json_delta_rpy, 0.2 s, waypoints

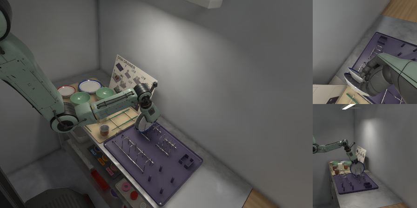R 653 -59 996, 30 64 -70, 29 -76 -58, 13, tips 19 40 148, 30 72 150, 8 72 149, -13 48 76. Base. Camera 60 -622 1729, 59 51 -63, 74 -65 16

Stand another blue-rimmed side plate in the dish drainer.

{"arm": {"position": {"x": 0.0, "y": 0.0, "z": 24.0}, "rotation": {"roll": 0.0, "pitch": 0.0, "yaw": 0.1}, "thumb": {"thumb_x": 0.2, "thumb_y": -0.3, "thumb_z": 0.5}, "index": {"index_x": 0.0, "index_y": 0.8, "index_z": 0.0}, "middle": {"middle_x": 0.0, "middle_y": 0.8, "middle_z": 0.2}, "ring": {"ring_x": 0.0, "ring_y": 0.1, "ring_z": 3.9}}}
